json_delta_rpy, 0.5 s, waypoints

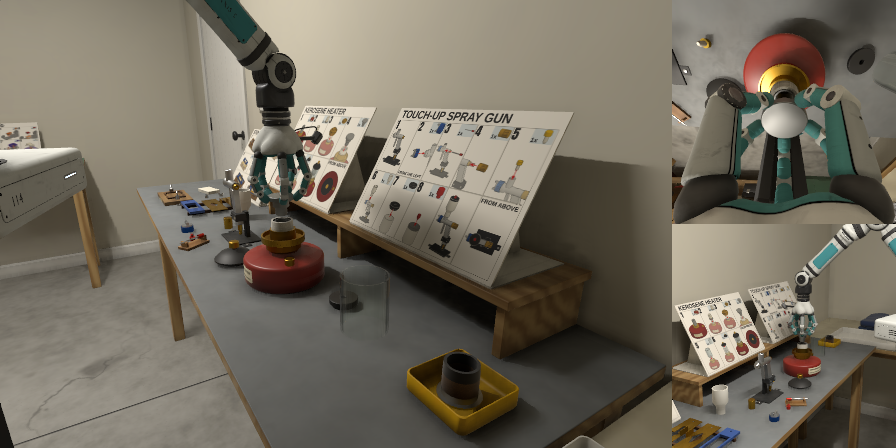R 534 231 199, 0 0 -100, -54 -84 0, 52, tips 0 -33 146, 32 -10 146, 20 28 146, -20 28 146, -32 -10 146. Camera 454 -646 402, 22 93 -30, 97 -23 -1

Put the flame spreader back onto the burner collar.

{"arm": {"position": {"x": 1.2, "y": 1.1, "z": -17.6}, "grip": 0.23, "thumb": {"thumb_x": 0.0, "thumb_y": 13.1, "thumb_z": -5.6}, "index": {"index_x": -16.3, "index_y": 5.6, "index_z": -6.8}, "middle": {"middle_x": -11.6, "middle_y": -15.4, "middle_z": -7.8}, "ring": {"ring_x": 10.6, "ring_y": -15.5, "ring_z": -7.7}, "little": {"little_x": 18.3, "little_y": 5.8, "little_z": -7.7}}}
